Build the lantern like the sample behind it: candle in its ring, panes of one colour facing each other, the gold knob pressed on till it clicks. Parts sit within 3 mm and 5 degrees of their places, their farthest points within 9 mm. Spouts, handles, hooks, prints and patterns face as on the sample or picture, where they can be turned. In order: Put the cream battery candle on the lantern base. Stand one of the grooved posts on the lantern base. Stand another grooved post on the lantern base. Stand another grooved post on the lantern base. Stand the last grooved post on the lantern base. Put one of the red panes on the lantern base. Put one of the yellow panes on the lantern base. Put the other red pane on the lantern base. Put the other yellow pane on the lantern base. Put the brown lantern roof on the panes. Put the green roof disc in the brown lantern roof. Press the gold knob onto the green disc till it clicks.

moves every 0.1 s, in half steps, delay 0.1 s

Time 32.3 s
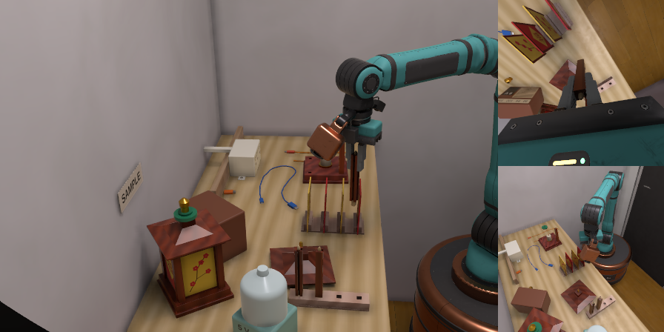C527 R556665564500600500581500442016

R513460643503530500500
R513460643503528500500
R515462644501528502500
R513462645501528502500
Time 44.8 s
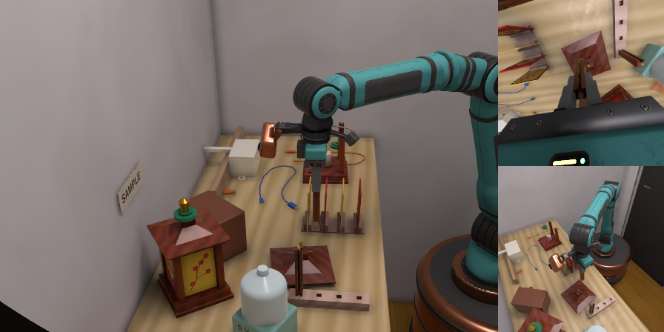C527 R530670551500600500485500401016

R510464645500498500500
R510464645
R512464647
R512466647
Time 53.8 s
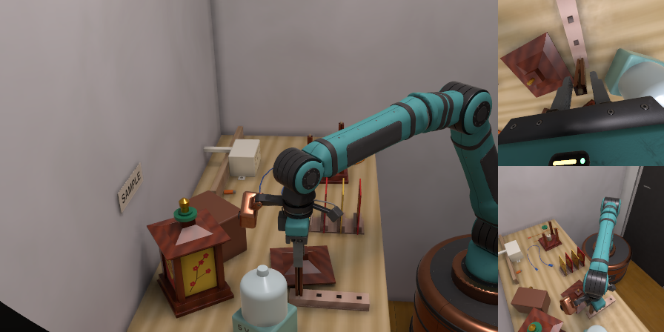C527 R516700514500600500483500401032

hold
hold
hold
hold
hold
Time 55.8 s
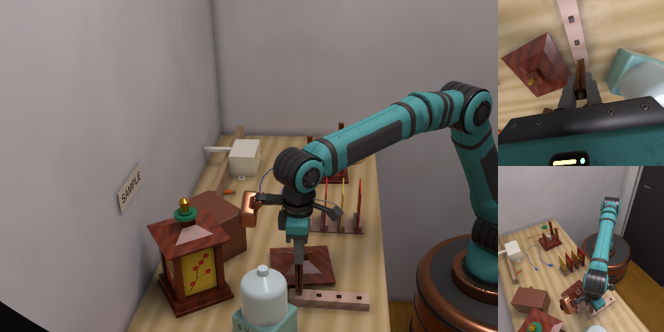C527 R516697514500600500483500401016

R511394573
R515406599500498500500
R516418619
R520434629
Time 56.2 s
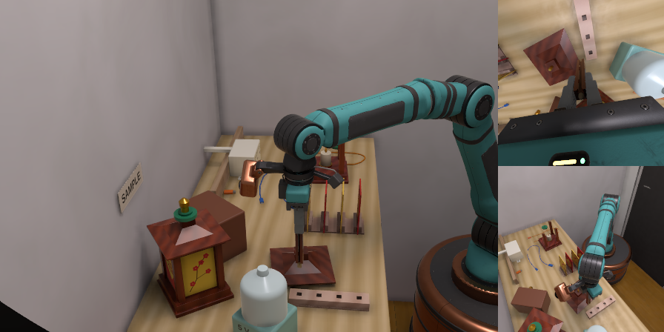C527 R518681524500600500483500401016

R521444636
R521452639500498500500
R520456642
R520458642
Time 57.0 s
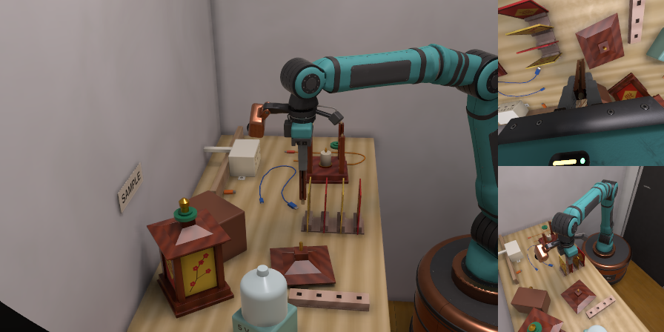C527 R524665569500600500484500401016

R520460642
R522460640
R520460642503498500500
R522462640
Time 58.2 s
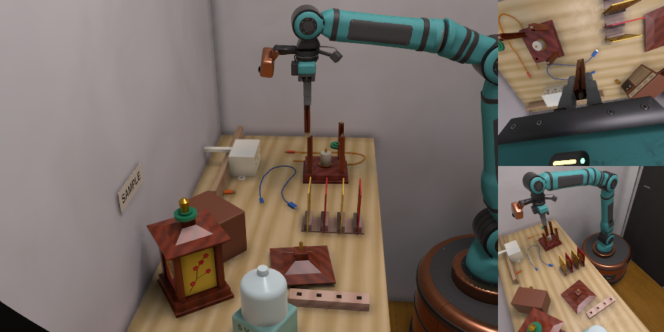C527 R533649639500600499487499401016

R520516642
R521532639
R520548632
R519566622500498500500
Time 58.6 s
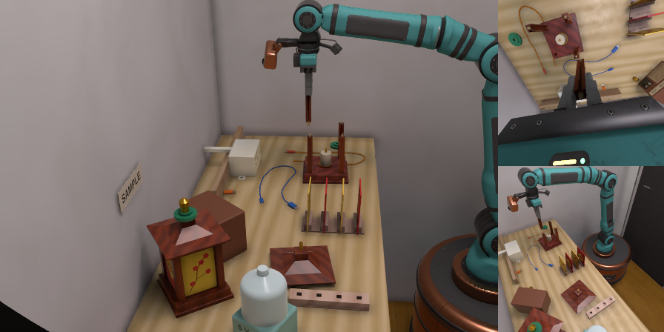C527 R536652662500600500488500401016

R517584607
R515604590
R512618572
R509622550503498500500
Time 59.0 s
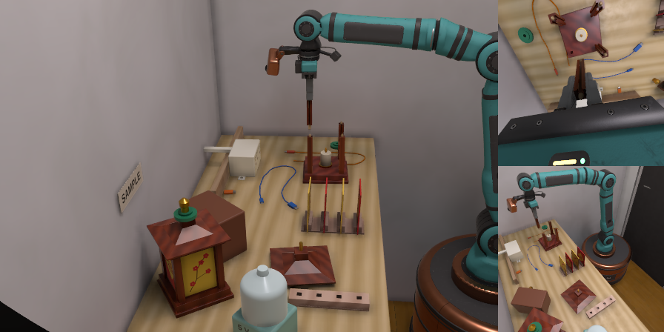C527 R539665682500600499488499401016

R506618532
R505602517
R504580507
R503552503
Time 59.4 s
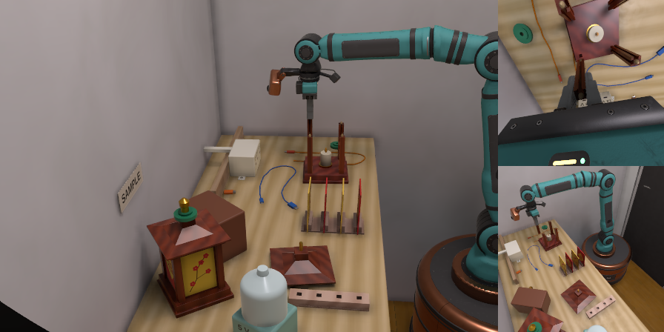C527 R540685689500600500489500401016

R503526500
hold
hold
hold
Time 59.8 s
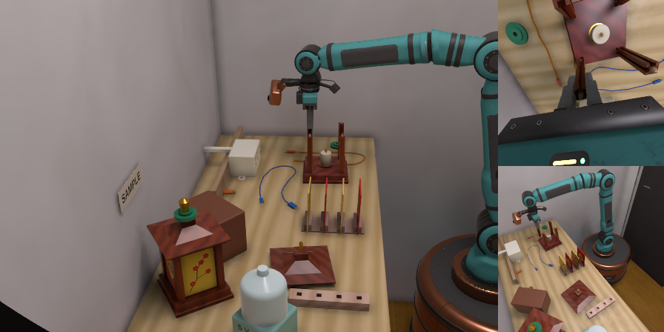C527 R540692689500600500489500401016

hold
hold
R502496496
R503498495
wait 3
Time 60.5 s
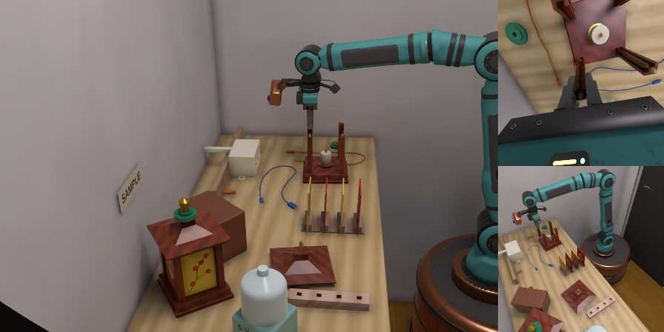C527 R540692689500600500489500401016

R503502497
R503508497
R503512497
R503514497
R503516497
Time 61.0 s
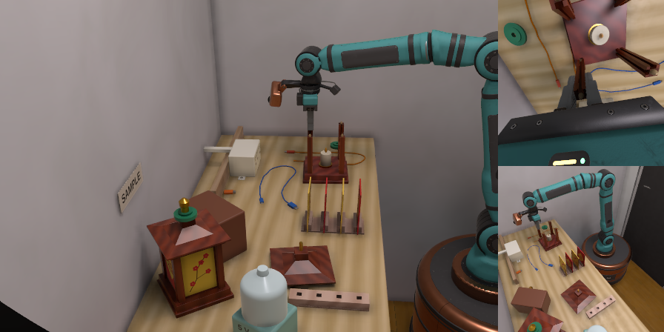C527 R540693689500600500489500401016

R502520499
R502520499
R503522500
R502524499
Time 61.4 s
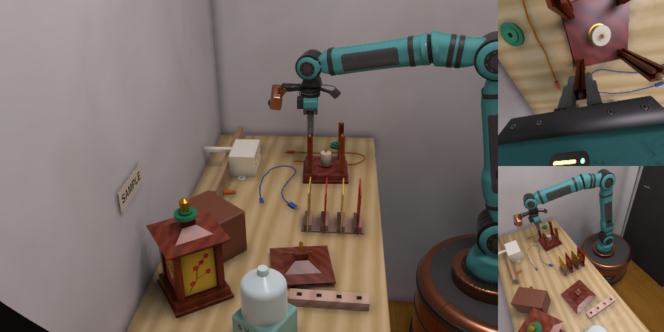C527 R540697689500600500489500401016

R502524499
R502520499
hold
hold
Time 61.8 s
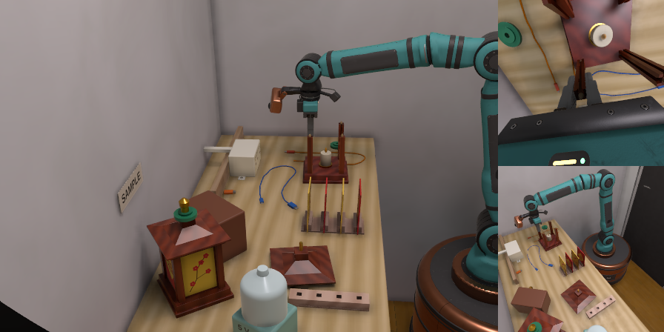C527 R540699689500600500489500401016

R503504500
R503498500500500500516
R503496500
R503492497
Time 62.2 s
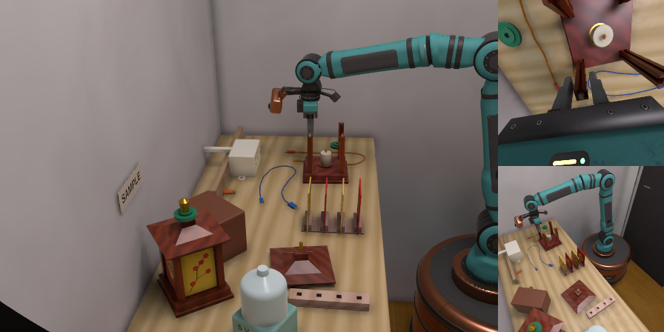C527 R540700689500600500489500401032

R503488497
R503484497
R502468499
R502446499
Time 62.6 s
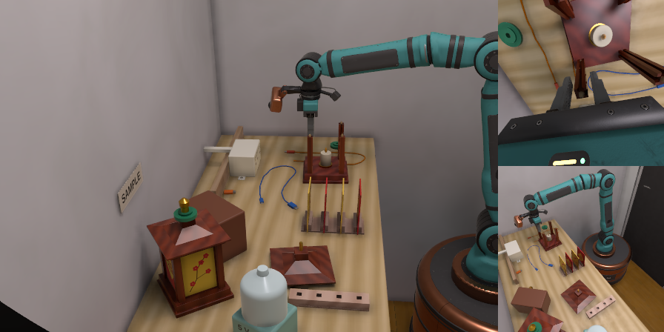C527 R540698689500600500489500401032

R503416495500496500500
R505396488500492500495
R513400460500478500500
R519418430500466500500
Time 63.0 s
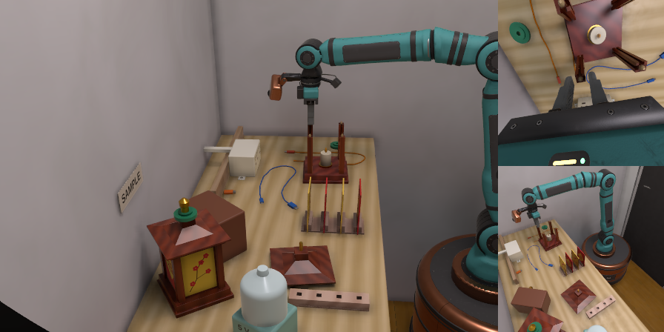C527 R540685688500600500492500400027

R526450403500456500500
R530476389500452500500
R532498382500450500500
R532508379499450498500
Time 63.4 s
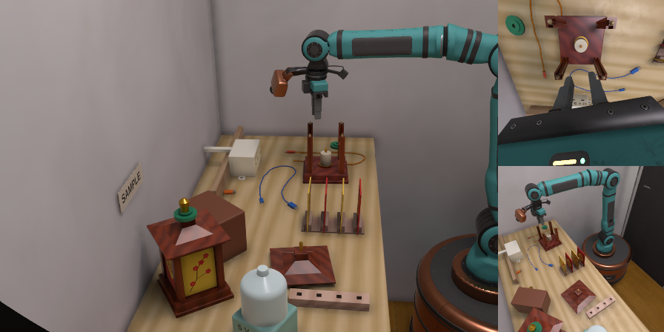C527 R544677673500600501516501401027

R532512379499450498500
R531516380497450500500
R532516382498450501500
R532516382498450501500
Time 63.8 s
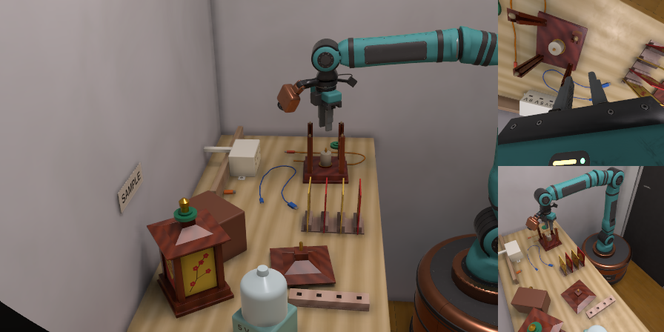C527 R549679653500600501544500410027

R531516380498450501500
R531516380499450498500
R531518380499450498500
R531518380499450498500
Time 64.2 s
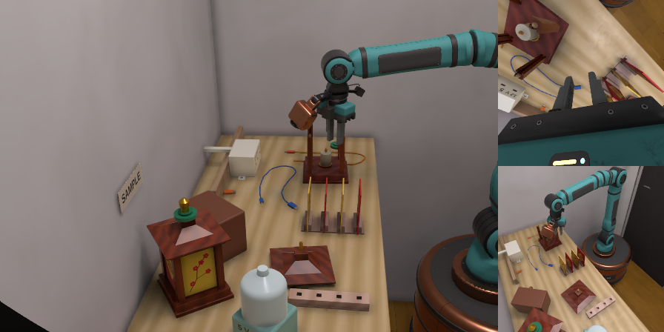C527 R554682633500600501568501427027

R532518382497450500500
R532516382497450500500
R532516382497450500500
R531520380498450501500
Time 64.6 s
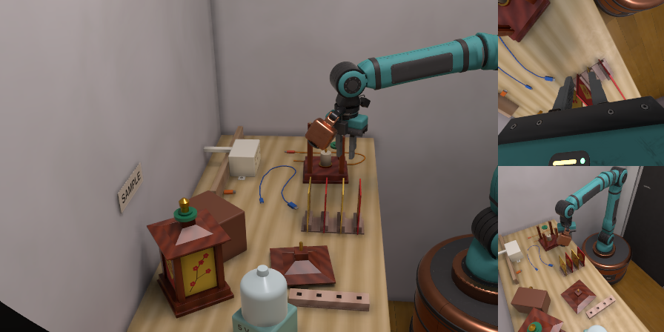C527 R559685614500600501586500449027

R529528384498450501500
R528540393499452498500
R521560421499462498500
R512576453499474498500
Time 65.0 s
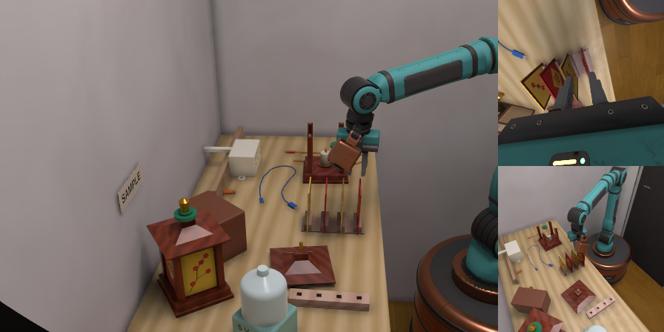C527 R564691595500600501597500476027

R507576481497486500500
R503564495
R503540500
hold
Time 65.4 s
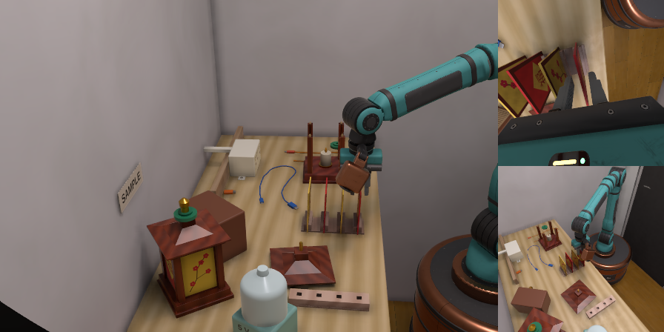C527 R565702591500600500599500485027

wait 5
R501498502
hold
hold
R501498502500500500473
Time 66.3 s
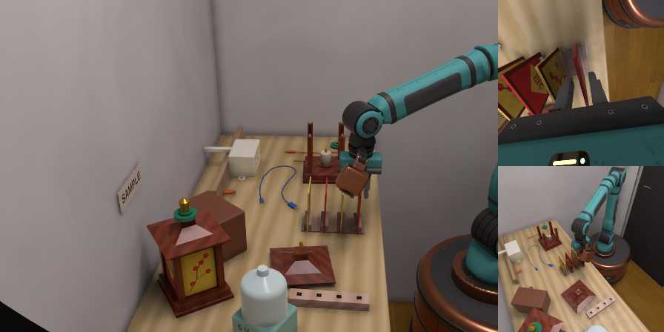C527 R564704591500600500599500484027

hold
hold
hold
R503486503
R503466503
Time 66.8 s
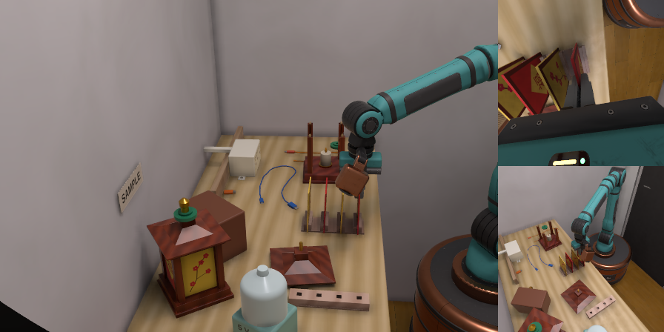C527 R564704591500600500599500484002

R502440509
R502416517
R502400538
R501394565500498500500
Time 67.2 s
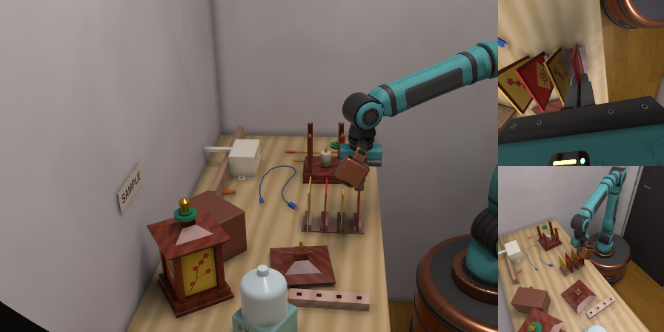C527 R564699592500600500599500484002

R501398592
R501406611
R501414619501498502500
R502422623
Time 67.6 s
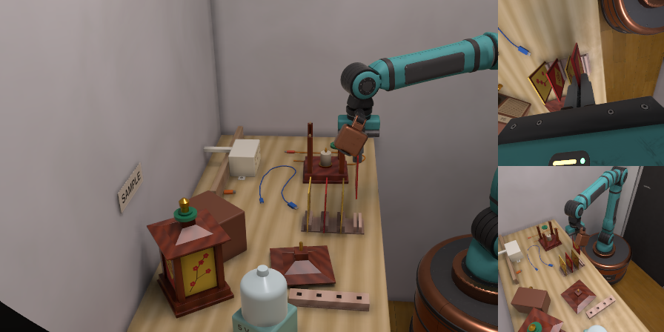C527 R564682602500600499599500485002

R502424626503498500500
R502426626
R500426628502498499500
R500426628
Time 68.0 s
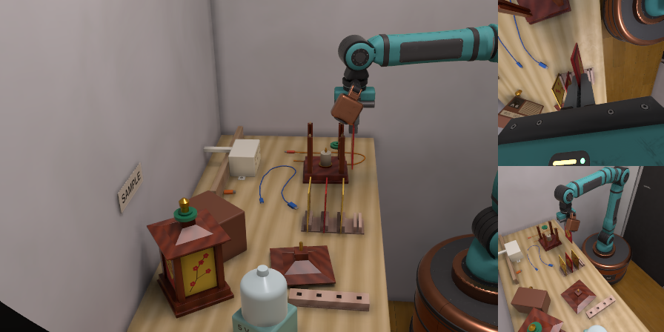C527 R564667625500600499599500486002

R501428629
R503432631503498500500
R501442635
R501458638
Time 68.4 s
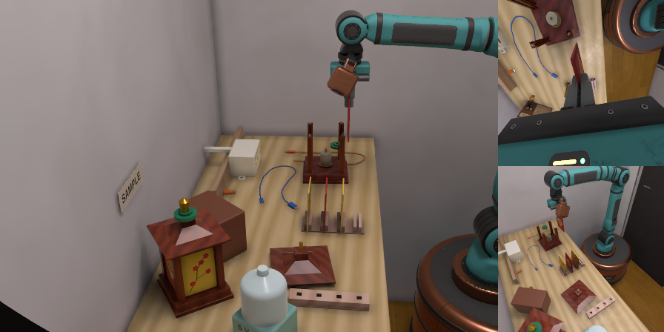C527 R564657644500600499599500487002

R500486630500498500500
R501520611
R502546578
R501556544503498500500
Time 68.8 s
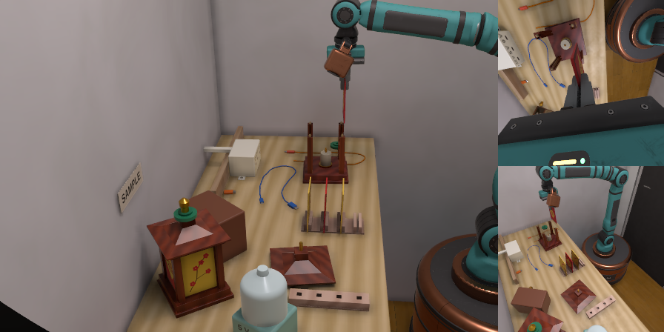C527 R564651665500600499599500488002

R502546520
R502528506
hold
R502502499
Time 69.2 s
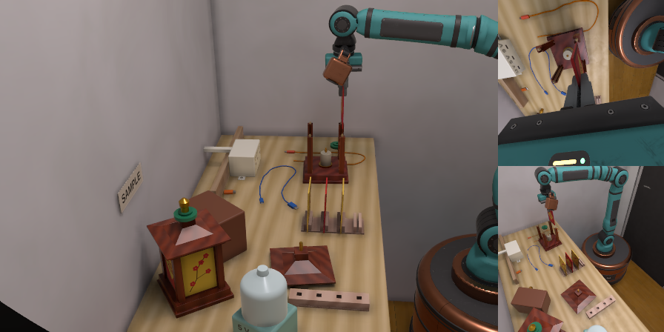C527 R564660674500600500599500489002

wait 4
R503498497
hold
hold
R502502499
R502508499
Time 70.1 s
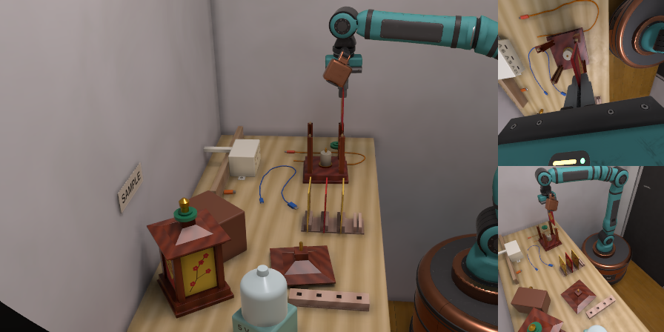C527 R564660673500600500599500489002

R502512499
R503514497
R504520499
R504528499
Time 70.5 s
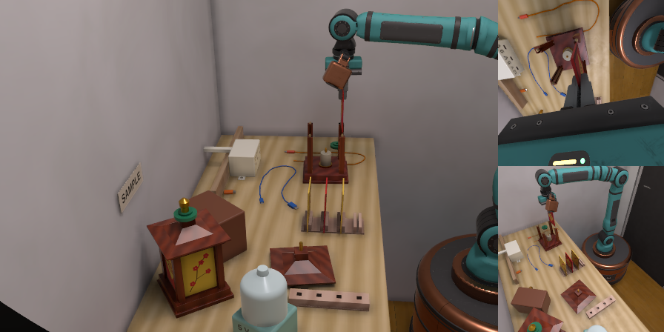C527 R564662673500600500599500489002

R503538500
R502548499
R502566499
R502584499
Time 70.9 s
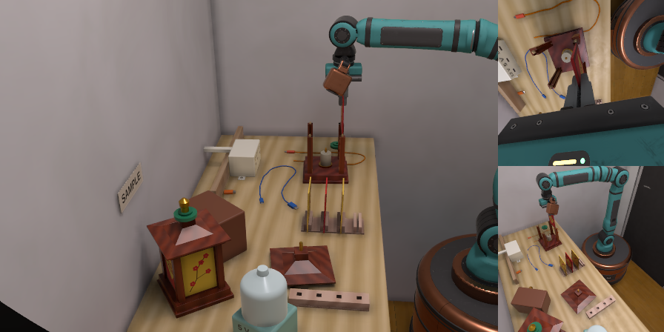C527 R564668673500600500599500489002

R503596500
R503598500
R503592500
R502584499
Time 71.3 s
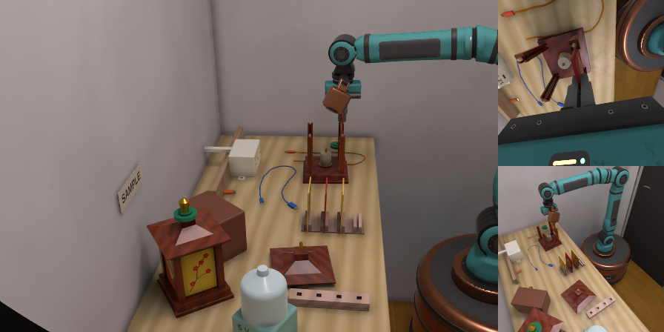C527 R564681673500600500599500489002

R502568499
R502552499
R502530499
hold
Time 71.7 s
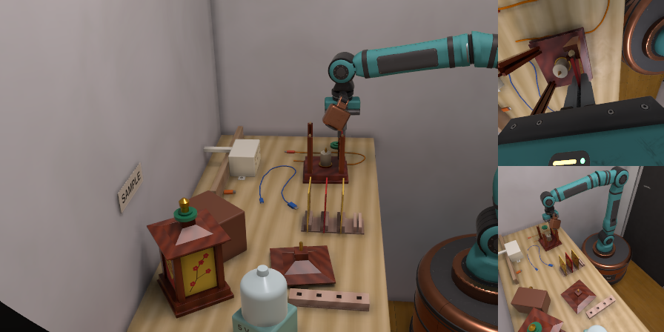C527 R564696673500600500599500489002

hold
hold
R503498500500500500524
R503496500
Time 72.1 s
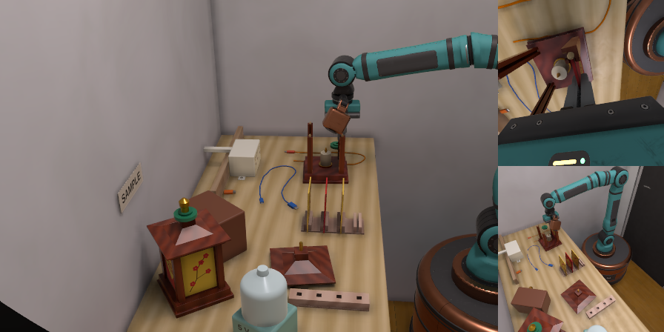C527 R564698673500600500599500489002

R503492500
R502486499
R502468499
R502448499
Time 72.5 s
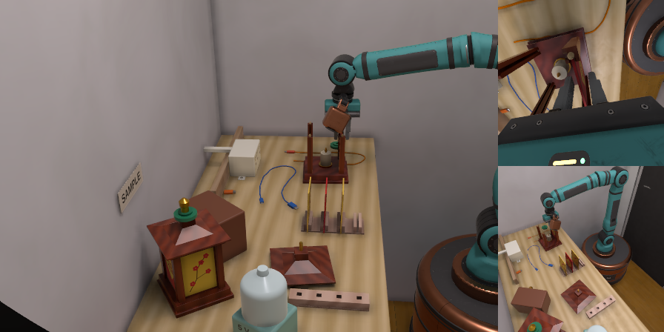C527 R564697674500600500599500489026

R502418493
R500398482
R495406446500502500500
R489430409
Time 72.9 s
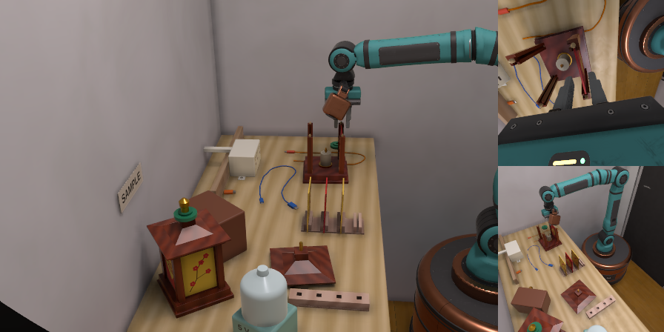C527 R564686673500600500599500489026

R485466377500502500500
R482492364500502500500
R484510360
R482520359500502500500
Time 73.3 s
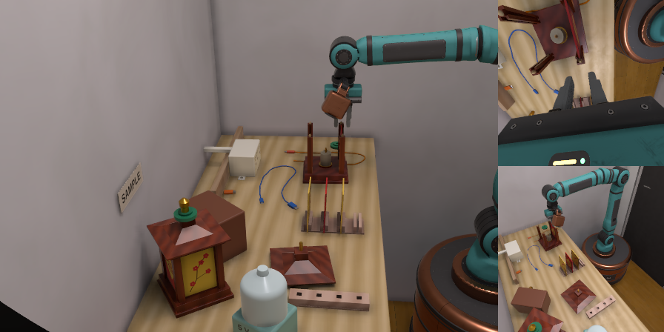C527 R561678656500600500599500488026

R484524357
R482524359498504501500
R482524359
R482526359
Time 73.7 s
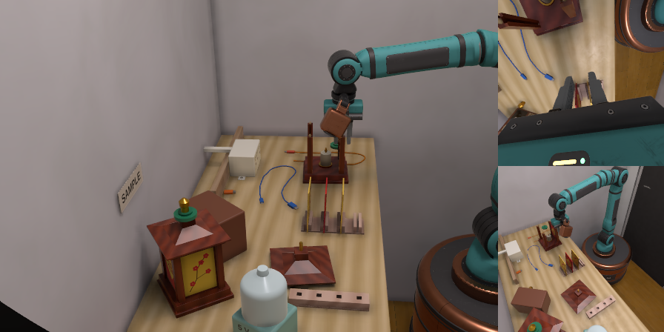C527 R558682633500600501599500487026

R482526359497502500500
R484530360
R483538366498502501500
R485550380500502500500
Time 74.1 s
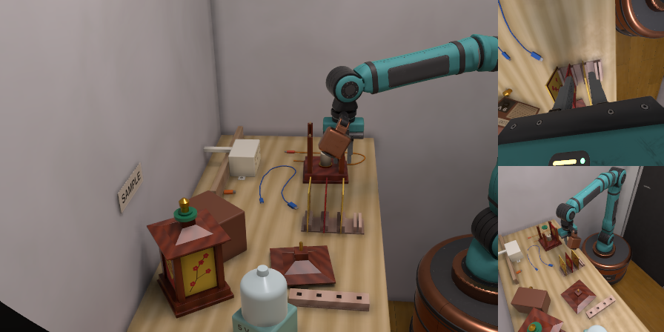C527 R555686609500600501599500485026

R489566414
R495578451
R500576482
R502562496
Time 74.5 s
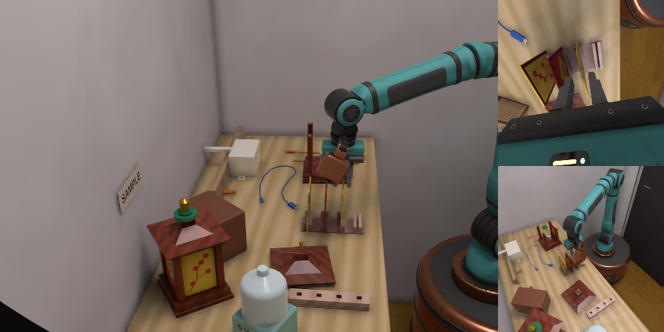C527 R553698593500600501599500484026

R503536500
R501518502
hold
hold
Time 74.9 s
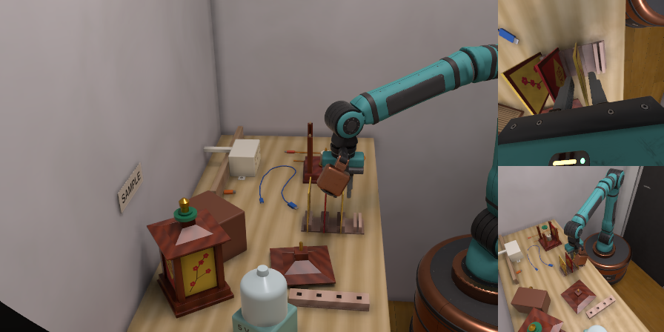C527 R553704592500600501599500484026

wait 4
R503498503
hold
hold
hold
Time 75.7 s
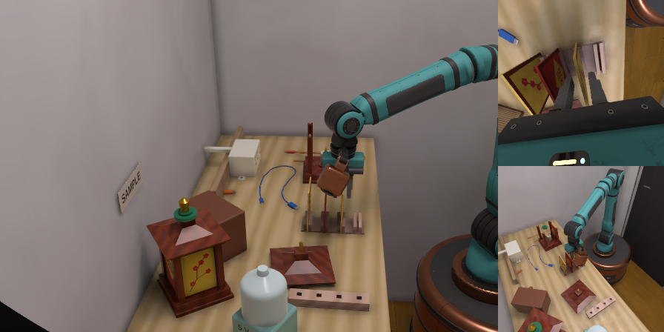C527 R553704593500600501599500484026

hold
R501496502498500501473
hold
hold
hold
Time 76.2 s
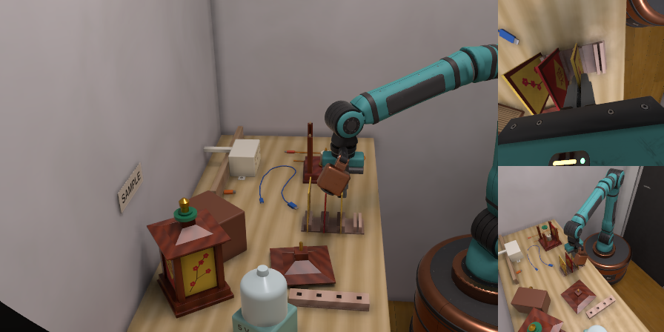C527 R553704593500600500599500484003

R503488500
R503468500
R501440502500506500500
R502412506500516500500
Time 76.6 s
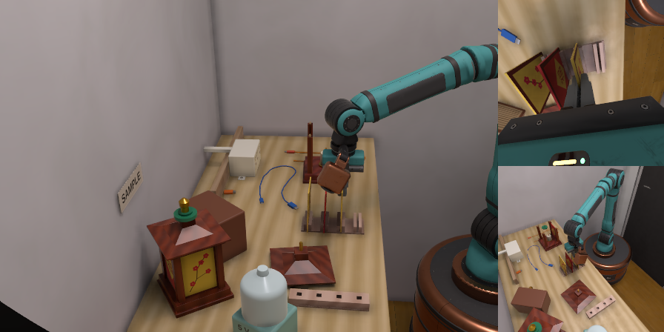C527 R553702593500600500599500484002

R501392513500526500500
R501380526500538500500
R500376540500544500500
R502380557502548499500
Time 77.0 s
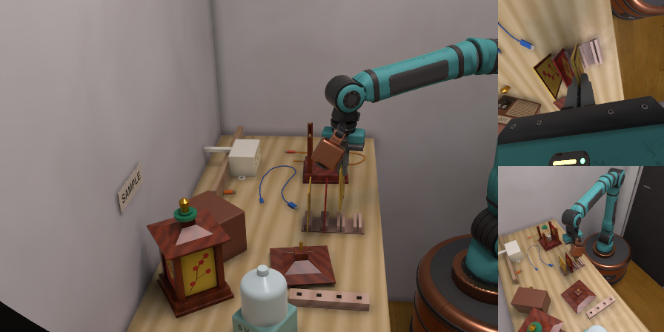C527 R553685595500600500595500469002

R502388575502548499500
R503402591502548499500
R502416605500548500500
R502430615500548500500
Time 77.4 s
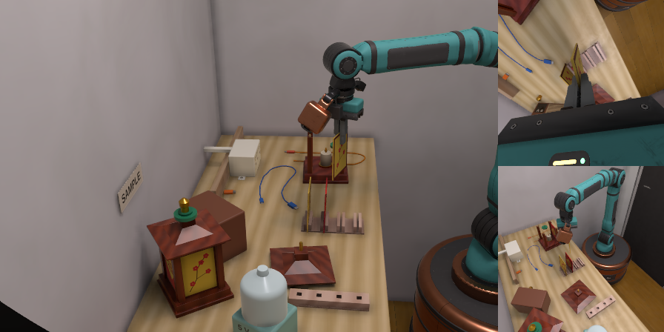C527 R553668605500600500585500447002

R503442622501548502500
R503454628503548500500
R504466632503548500500
R501474635502548499500
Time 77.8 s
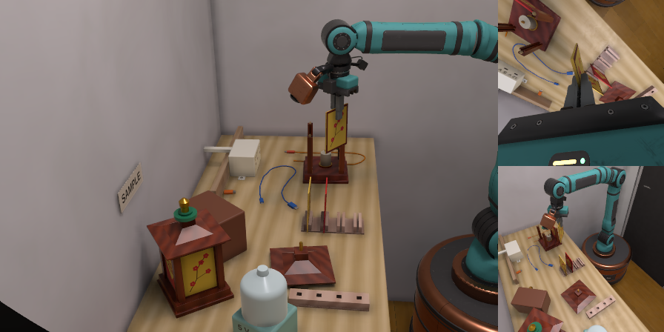C527 R553657628500600499564499423002

R502480636502548499500
R502484636502548499500
R502486636503548500500
R502486636503548500500
